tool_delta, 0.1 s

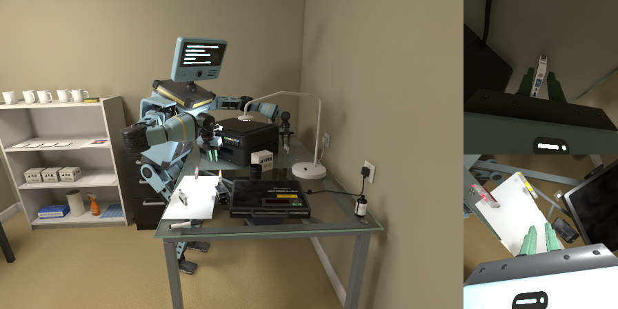R -106 440 1163, 10 97 24, 92 0 -39, 18. L 386 574 1776, 0 95 -30, 100 1 3, 28. Base. Camera 621, -1 34 94, 100 3 0

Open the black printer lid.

R500500500 L500500500500500500472 B500500500
